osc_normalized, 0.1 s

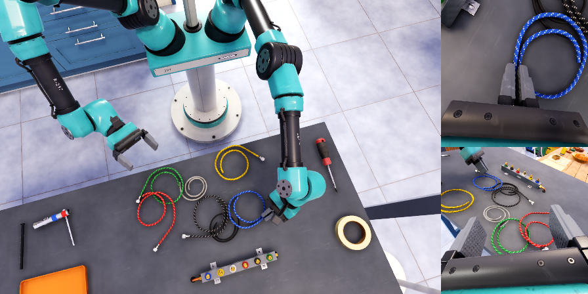R 620 -279 1018, 82 54 -19, 58 -74 35, 94. L 884 73 879, 25 -59 -77, -92 -39 0, 4. Camera 906 -84 1769, -32 6 -95, 25 97 -2

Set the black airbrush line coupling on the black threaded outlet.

[0.000, 0.000, 0.000, 0.000, 0.000, 0.000, -1.00, -0.075, -0.015, -0.003, 0.000, -0.010, -0.133, 0.99]
